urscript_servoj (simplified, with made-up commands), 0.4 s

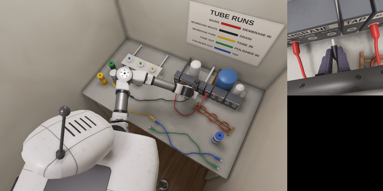R joints -15 99 109 109 118 63 -84, 714 -316 878, 45 -17 -88, -36 -93 -1, 13. Torso joints 678. Base. Camera 105 -271 1993, 43 22 -87, 20 -97 -15
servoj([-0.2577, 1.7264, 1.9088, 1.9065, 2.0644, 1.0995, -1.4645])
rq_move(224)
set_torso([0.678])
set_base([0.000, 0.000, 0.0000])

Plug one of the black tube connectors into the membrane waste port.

servoj([-0.2361, 1.7165, 1.9023, 1.8335, 2.0279, 1.0891, -1.4141])
rq_move(254)
